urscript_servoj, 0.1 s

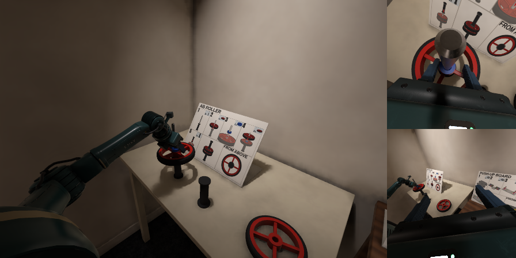R joints 14 63 69 142 -70 89 20, 273 -303 474, 85 47 -22, 49 -87 2, 110. L joints 46 57 -30 82 -122 70 10, 602 457 156, 59 0 -81, 1 -100 0, 56. Torso joints 345. Base. Head 33 25. Camera 106 50 546, 76 49 -42, 54 -84 0
servoj([0.2366, 1.0940, 1.1959, 2.4708, -1.2174, 1.5492, 0.3522]) # right
rq_move(0) # right
servoj([0.8040, 0.9970, -0.5242, 1.4280, -2.1250, 1.2272, 0.1673]) # left
rq_move(125) # left
set_torso([0.345])
set_base([0.000, 0.000, 0.0000])
set_head([0.5757, 0.4368])

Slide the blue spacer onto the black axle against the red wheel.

servoj([0.2367, 1.0949, 1.1956, 2.4708, -1.2175, 1.5487, 0.3526]) # right
servoj([0.8105, 0.9939, -0.5250, 1.4207, -2.1197, 1.2360, 0.1635]) # left
